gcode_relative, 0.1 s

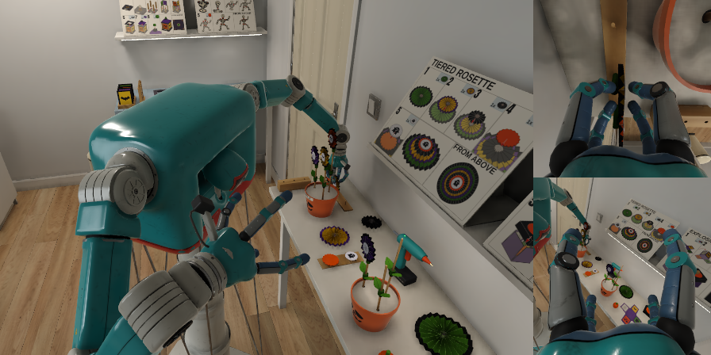R 350 -295 577, 25 96 -7, 89 -26 -37, 126, tips 0 -73 123, 72 0 123, 0 72 123, -72 0 123. L 282 689 90, 2 0 -100, -14 -99 0, 28, tips 0 21 123, 21 0 123, 0 -21 123, -21 0 123. Base. Camera 518 -724 953, -32 79 -52, 93 38 1

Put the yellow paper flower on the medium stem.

T2 G91 G1 X0.1 Y0.7 Z-0.7 A0.0 B0.0 C0.0 S26.6
T2 M100 (thumb) 0.0 -2.5 0.0
T2 M100 (index) -2.1 0.0 -0.1
T2 M100 (middle) 0.0 2.2 -0.1
T2 M100 (ring) 2.2 0.0 -0.1
